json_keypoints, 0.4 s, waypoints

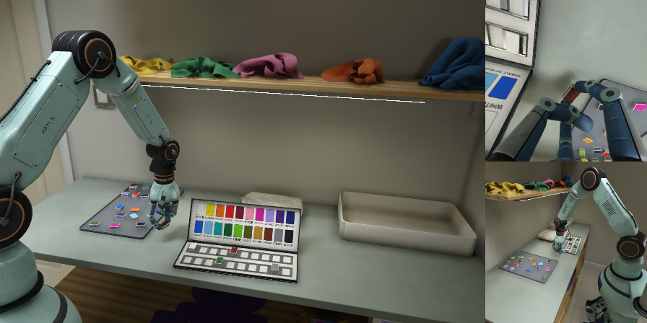R 426 -152 878, 0 1 -100, 20 98 1, 34, tips 0 28 102, 21 12 147, -20 10 147. Base. Camera -494 -592 1476, 91 20 -36, 22 -98 2
{"arm": {"points": [425.0, -153.4, 997.8, 420.2, -178.6, 877.5, 430.9, -125.5, 878.1], "thumb": [0.0, 28.4, 102.4], "index": [21.3, 12.2, 147.3], "middle": [-19.9, 10.2, 146.6]}, "base": [0.0, 0.0, 0.000]}

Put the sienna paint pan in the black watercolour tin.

{"arm": {"points": [360.8, -303.8, 998.0, 362.6, -323.0, 877.9, 359.6, -283.7, 878.1], "thumb": [0.0, 28.3, 102.2], "index": [11.1, 11.0, 144.2], "middle": [-9.8, 9.4, 143.0]}, "base": [0.0, -0.2, 0.000]}
